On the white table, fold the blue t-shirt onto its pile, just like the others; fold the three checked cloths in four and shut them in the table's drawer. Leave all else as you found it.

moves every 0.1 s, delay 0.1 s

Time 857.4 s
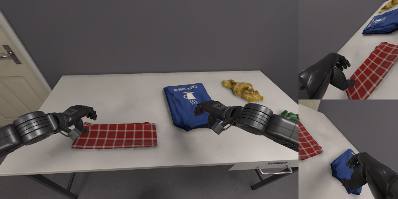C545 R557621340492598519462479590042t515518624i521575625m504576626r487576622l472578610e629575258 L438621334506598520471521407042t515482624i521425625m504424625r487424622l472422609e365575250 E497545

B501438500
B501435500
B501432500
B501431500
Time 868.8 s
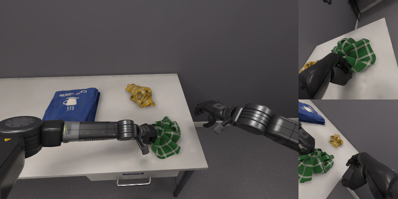C545 R557621340492598519462479590042t515518624i521575625m504576626r487576622l472578610e631575258 L501663335501600501421501439001t517458621i521443624m504440624r487442622l472440609e411586298 E497545

L498501498t500494498r500502500l500502500
L497501498t500494498m500502500r500502500l500502500
Lt500493498i500506498m500502500r500502500l500502500
L497501499i500507498
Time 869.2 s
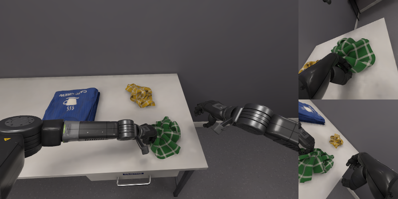C545 R557621340492598519462479590042t515518624i521575625m504576626r487576622l472578610e631575258 L500663335500600500421501439000t516457622i520443625m504443624r487445622l472443609e411585299 E497545

Lm500502500r500502500l500501500
Lt500493497m500502499l500501500
Lt500492497i500508497m500503499l500502500
Lr500501499
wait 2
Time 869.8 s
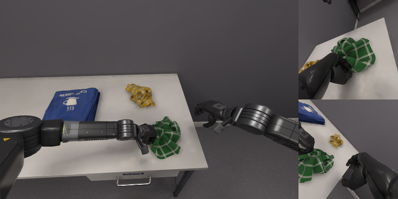C545 R557621340492598519462479590042t515518624i521575625m504576626r487576622l472578610e631575258 L500663335500600500421501439000t517457622i521444625m504445624r487448621l472446609e410585298 E497545

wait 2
L498497499
L498493499
L499489499
L499488499
L500487499
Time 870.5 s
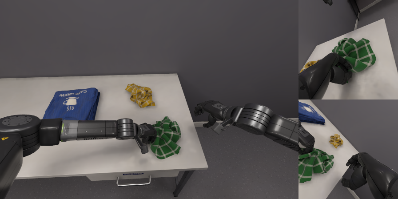C545 R557621340492598519462479590042t515518624i521575625m504576626r487576622l472578610e631575258 L500661335500600500421500439000t516457622i521444625m504446624r487448621l472446609e410584299 E497545

L499487499
L500487499
L499488499r500501500
L499489500
